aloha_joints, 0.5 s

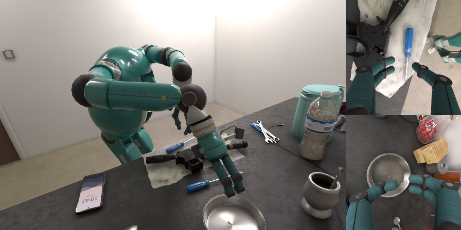R joints 73 88 -59 71 75 -62 73, 592 -620 129, 44 -32 -84, 31 -83 47, 20, tips 0 -19 130, 12 18 131, -12 18 131. L joints 123 -17 -84 28 -71 83 -146, 396 -285 94, -2 -5 -100, -82 58 -1, 36, tips 0 27 146, 12 -26 147, -12 -26 146. Torso joints 456. Camera 582 -973 493, -28 86 -42, 96 28 -8
[2.144, -0.301, -1.461, 0.492, -1.231, 1.456, -2.553, 0.29, 0.000, 0.027, 0.146, 0.012, -0.026, 0.147, -0.012, -0.026, 0.146, 1.275, 1.529, -1.034, 1.248, 1.305, -1.088, 1.282, 0.16, 0.000, -0.019, 0.130, 0.012, 0.018, 0.131, -0.012, 0.018, 0.131, 0.456]

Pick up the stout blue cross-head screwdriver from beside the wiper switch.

[2.156, -0.383, -1.473, 0.418, -1.237, 1.490, -2.550, 0.29, 0.000, 0.027, 0.146, 0.012, -0.026, 0.147, -0.012, -0.027, 0.147, 1.274, 1.528, -1.034, 1.247, 1.305, -1.087, 1.282, 0.16, 0.000, -0.020, 0.130, 0.012, 0.017, 0.131, -0.012, 0.017, 0.131, 0.456]
